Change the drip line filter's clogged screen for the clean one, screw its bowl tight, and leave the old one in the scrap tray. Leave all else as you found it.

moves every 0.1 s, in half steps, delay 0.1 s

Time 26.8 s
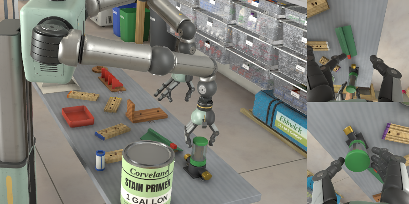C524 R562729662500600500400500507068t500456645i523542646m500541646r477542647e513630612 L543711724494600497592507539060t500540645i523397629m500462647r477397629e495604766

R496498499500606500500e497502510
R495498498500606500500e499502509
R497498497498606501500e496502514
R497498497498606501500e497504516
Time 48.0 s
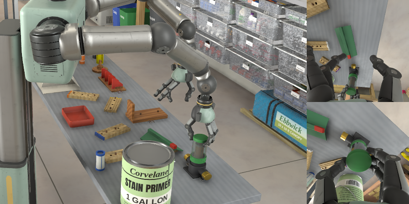C524 R562726662500600500590500456053t500466644i523529646m500537647r477528646e513612617 L543711724494600497592507539060t500540645i523397629m500462647r477397629e495604766

hold
hold
R497486497
R497470497500502500500
R497448497
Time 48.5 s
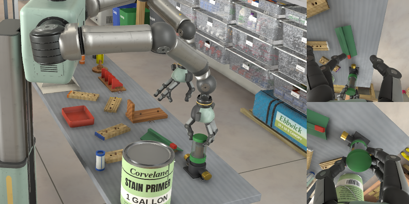C524 R561725662500600500590500456053t500466644i523529646m500537647r477528646e513611616 L543711724494600497592507539060t500540645i523397629m500462647r477397629e495604766

R497430497502504499500r500489497
R497414497i500481495r500493499
R495404498500504500500i500478494m500474494r500500501
R496398499500504500500t500532489i500475493r500503502
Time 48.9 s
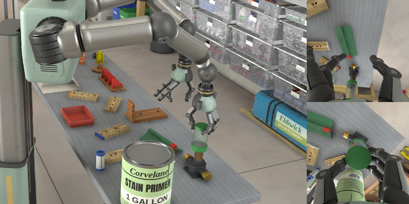C524 R561712661501600501589500454050t500467644i523534647m500535646r477518643e513601612 L543711724494600497592507539060t500540645i523397629m500462647r477397629e495604766

R496400499501504502500
R496400495501504502500t500531489i500476493m500476494r500495498
R490406489500504500500 L499498496t500498500m500502500
R469430464500504500500 L501498485t500497500m500504500r500501501
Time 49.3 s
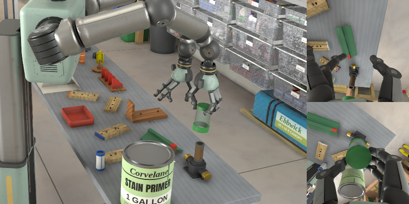C524 R561690661500600501587500451050t500468644i523534647m500535647r477520645e509587610 L543711724494600497592507539060t500540645i523397629m500462647r477397629e495604766

R443460437501504502500 L507500470t500490498i500503503m500515497r500504504
R431482420500504500500 L515504444t500499500i500500501m500501500r500500501
R426494413500504500500 L522508421m500497500
R424498414 L526510409t500503500i500499499
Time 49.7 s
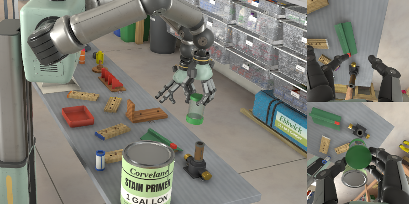C524 R551680650501600500586499449050t500468644i523534647m500535647r477518644e505577594 L545712718494600497592507539046t500535644i523398630m500471645r477399631e498605761

R426498418499502503500 L529510404r500499499
R424498420498504501500 L530510401i500498498
R426498419500504500500 L528510402e536516407
R426498418i500475493r500498499 L528510402r500498498e532518401
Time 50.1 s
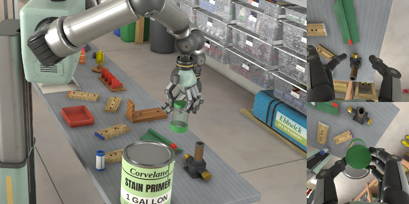C524 R535680632501600500585500447050t500468644i523534647m500535647r477518644e500573573 L552715697494600498592507539056t500538645i523400631m500464646r477399631e507608744

R427498421499502503500 L528510402499498498500e525520399
R437498433499504503500 L528512402
R454498450 L528510408
R471498472 L525508424
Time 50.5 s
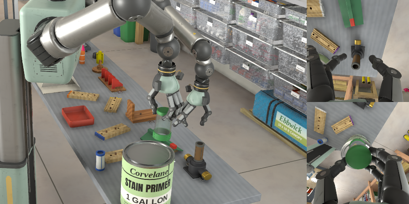C524 R520679615500600501583500445050t500468644i523534647m500535647r477518644e490572555 L558717675493600497592507540056t500538645i523399631m500464646r477399631e513612723

R486498490 L517506444
L509502471
L502500493
L498500501
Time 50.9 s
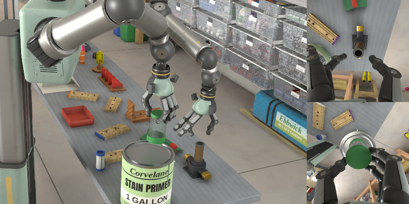C524 R517680611500600500583500444050t500468644i523534647m500535647r477518644e487572551 L562719661494600497592507540056t500538645i523399631m500464646r477399631e513616707

L496498501
hold
hold
hold
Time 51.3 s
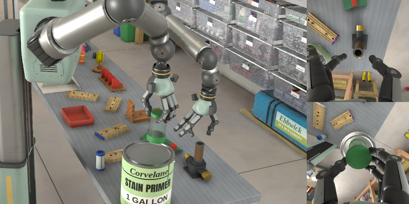C524 R517679611500600500583500444050t500468644i523534647m500535647r477518644e487572551 L562719661494600497592507540056t500538645i523399631m500464646r477399631e513616707

hold
L496498506
R498498507 L497498510
L496498508
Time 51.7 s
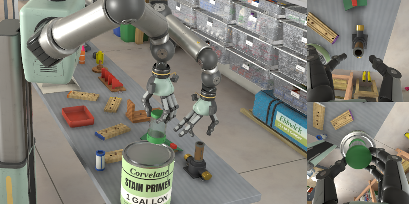C524 R517679611500600500583500444050t500468644i523534647m500535647r477518644e487572551 L562719661494600497592507540056t500538645i523399631m500464646r477399631e513616707

hold
hold
L497510497t500499500i500498498m500501500r500498498
L497524492t500496500m500504500
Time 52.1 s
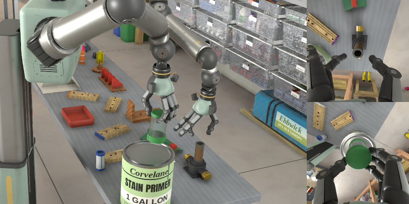C524 R517679612500600500583500444050t500468644i523534647m500535647r477518644e488572551 L562719662494600497592507540056t500538645i523399631m500464646r477399631e513616708

L497540492502502499500t500492499i500499499m500512498r500499499
Rt500530490i500475492r500499500 L497548492t500499500i500498498m500501500r500498498
L497548497t500499500m500501500
L496540501t500489498i500499499m500514497r500500499
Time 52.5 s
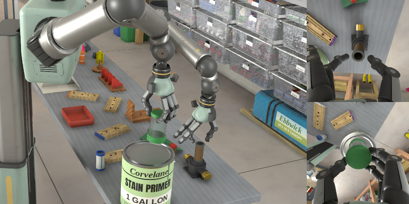C524 R517680611500600500583500444050t500468644i523534647m500535647r477518644e488572551 L562727660494600498592506539044t500533644i523400632m500471645r477400632e513622703

L497524503t500499501i500497497m500500501r500497497
L497510503t500497501m500502501r500497497
Lt500497501
Lt500493501m500499501
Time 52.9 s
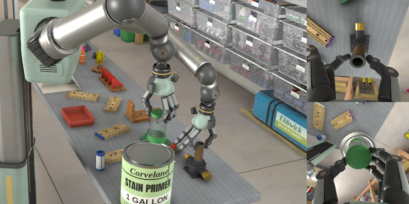C524 R517679611500600500583500444050t500468644i523534646m500535647r477518644e488572551 L563733659494600498592506539040t500530644i523401632m500473646r477402633e512627701

L497498503500498500500t500489500
Lt500490497i500498498m500518495r500497498
Lt500479491i500501500m500536485r500501500
L492498501498502501500t500470484i500504503m500547473r500504503
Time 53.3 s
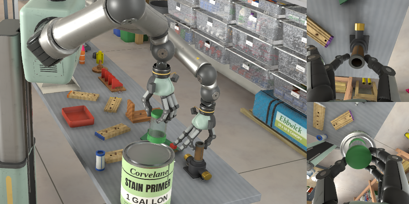C524 R517680611500600500583500444050t500468644i523534646m500535647r477518644e488572551 L563734660494600498592506540033t500525645i523401633m500474647r477401633e512627701

L494498502i500505504m500544475r500506505
Lt500468484i500504503m500545474r500506505
Lt500469485i500503502r500507505
hold
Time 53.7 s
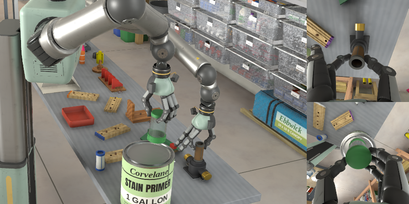C524 R517679612500600500583500444050t500468644i523534646m500535647r477518644e488572551 L563734660494600497592507539029t500523644i523408638m500477646r477405636e512627701

L496494501r500504503
L496486501i500499499r500505503
L496476501
L496464501r500502501
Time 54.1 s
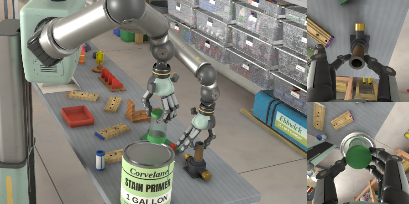C524 R517680611500600500583500444050t500468644i523534646m500535647r477518644e488572551 L562734660494600497592507539029t500523644i523413641m500477646r477411640e512627701

L494454502i500497498r500502501
L487438505
L471436508
L439458508m500546473r500503501
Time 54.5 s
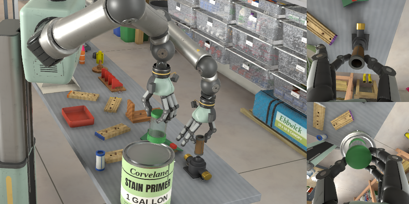C524 R517679611500600500583500444050t500468644i523534646m500535647r477518644e488572551 L562724659494600497592506539029t500523644i523415642m500477646r477415642e513620705

L408486510e502474567
L391496509
L387500511r500504502
L387502509
